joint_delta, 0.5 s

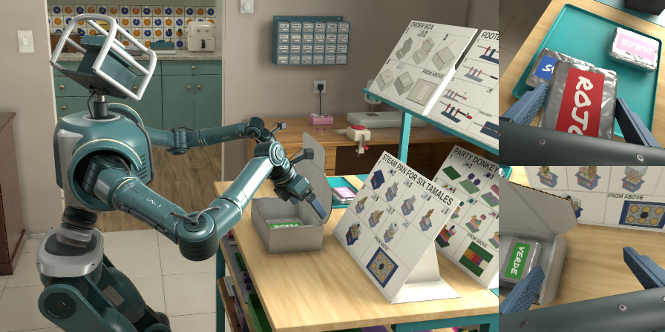R joints 69 50 -53 105 -115 79 25, 568 -211 178, 58 23 -78, 38 -92 2, 110. L joints 60 45 -49 85 -140 75 39, 652 342 107, 64 14 -75, 19 -98 -2, 91. Torso joints 363. Base. Camera 164 -1551 739, 17 94 -31, 98 -17 2

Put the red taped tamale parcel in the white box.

R500500500501499501501500 L500501501501501500500498 B505474521
